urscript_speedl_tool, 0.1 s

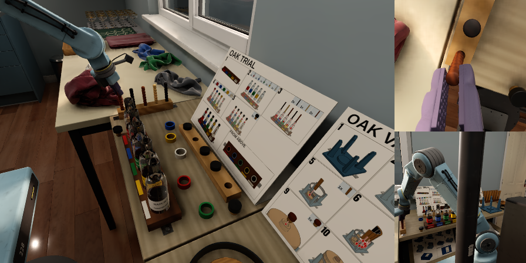R -282 363 729, 20 94 28, 82 0 -57, 12. Base. Camera 477, 1 60 80, 100 -1 0

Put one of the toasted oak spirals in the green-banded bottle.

speedl(in_tool([0.048, 0.001, -0.131, 0.00, 0.00, 0.00]), a=5)
rq_move(255)
set_base([0.000, 0.000, 0.00])
